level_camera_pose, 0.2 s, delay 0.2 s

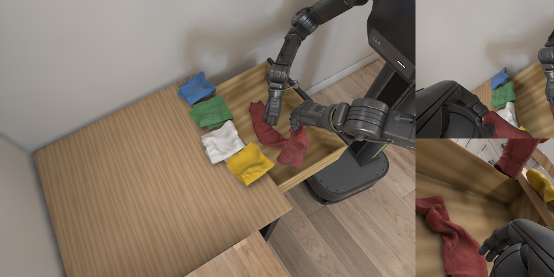R 196 1049 664, 0 100 0, -22 0 -98, 33, tips 13 17 104, 18 62 105, 3 62 105, -10 63 102, -23 64 92. L 200 669 406, -9 99 10, 69 14 -71, 0, tips 14 -38 102, 17 -51 105, 3 -47 105, -10 -45 102, -23 -46 92. Base. Camera 1802, -8 87 48, 100 9 0
R549762416500600500478500402033t500500500i500500500m500500500r500500500l500500500 L550667352491599510569514429000t500500500i500500500m500500500r500500500l500500500 B500500500

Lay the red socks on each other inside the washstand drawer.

R555764410501600501473501404033 Lt501487494i499511496m501504498
